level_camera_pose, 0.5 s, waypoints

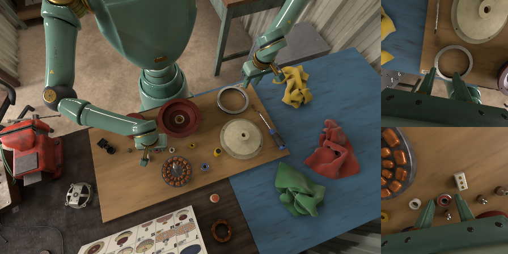R -143 770 215, 0 100 0, -100 0 -7, 44. L 245 638 451, 0 100 0, -94 0 -34, 37. Base. Camera 801, 0 93 38, 100 0 0
R464693304500600500400500493044 L561660363500600500406500466037 B500500500

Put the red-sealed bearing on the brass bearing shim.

R464693304499600500400499493009 L561660363499600500406500466037
